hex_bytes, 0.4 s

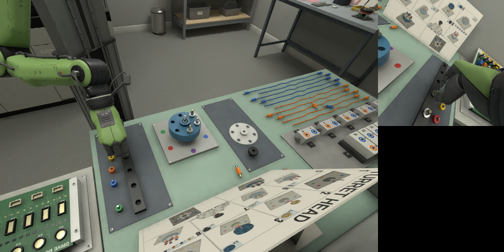R -170 456 311, 0 100 0, 42 0 -91, 10, tips 15 29 124, 15 64 125, 7 43 74, -10 40 66. Base. Camera 1365, 4 74 67, 100 -5 0

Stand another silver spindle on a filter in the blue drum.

8018018B88017FC78EE27800800800800800800800800800800800800800800800
